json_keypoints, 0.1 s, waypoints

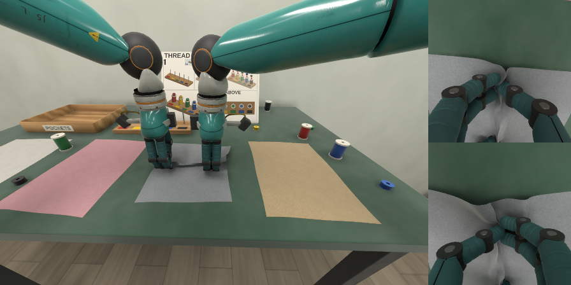R 484 27 15, 1 1 -100, -100 -5 -1, 0, tips 0 -3 141, 12 8 145, -12 7 145. L 481 145 19, 0 -2 -100, 100 4 0, 0, tips 0 6 147, 12 -7 148, -12 -8 148. Base. Head 3 32. Camera 197 5 259, 85 5 -53, 5 -100 0
{"right": {"points": [483.1, 25.2, 135.0, 493.8, 27.3, 15.1, 473.8, 26.3, 15.0], "thumb": [0.0, -3.1, 141.5], "index": [11.5, 8.4, 144.5], "middle": [-11.5, 7.2, 144.5]}, "left": {"points": [480.9, 147.1, 138.6, 491.0, 145.4, 18.7, 471.0, 144.5, 18.7], "thumb": [0.0, 5.7, 147.2], "index": [11.5, -6.8, 148.1], "middle": [-11.5, -7.7, 147.9]}, "base": [0.0, 0.0, 0.000], "head": [0.054, 0.560]}

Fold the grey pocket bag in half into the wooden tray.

{"right": {"points": [485.1, 24.7, 133.3, 494.8, 26.7, 13.3, 474.8, 25.8, 13.3], "thumb": [0.0, 11.3, 133.0], "index": [11.5, -6.6, 137.5], "middle": [-11.5, -7.9, 137.4]}, "left": {"points": [482.5, 147.7, 134.2, 492.1, 146.2, 14.1, 472.1, 145.4, 14.2], "thumb": [0.0, -22.3, 128.8], "index": [11.5, 15.8, 135.2], "middle": [-11.5, 16.7, 135.6]}, "head": [0.057, 0.559]}
